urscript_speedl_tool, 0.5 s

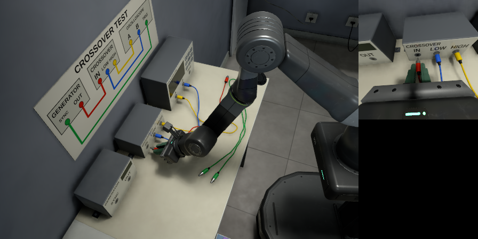R -155 891 543, -70 64 31, 40 0 91, 12. Camera 938, -7 80 60, 100 9 0

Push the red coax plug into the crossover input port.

speedl(in_tool([0.023, 0.000, 0.026, 0.01, 0.01, 0.00]), a=5)
rq_move(255)
